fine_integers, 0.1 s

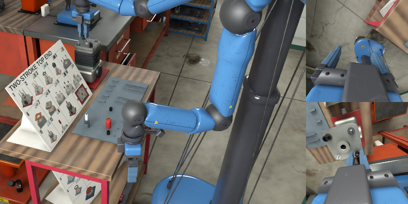R 660 -434 1017, 0 0 -100, 97 -25 0, 19. L 347 347 940, 0 0 -100, 17 -99 0, 94. Base. Camera 309 1145 1775, -1 -81 -58, -100 -4 8
66027,-43372,101743,-24792,-19287,13,1911,34742,34714,94005,-31290,-2701,31,9400,0,0,0

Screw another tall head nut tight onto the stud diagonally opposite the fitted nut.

66069,-43375,101727,-19507,-24621,15,1911,34753,34699,94013,-31292,-2702,28,9400,3,7,2
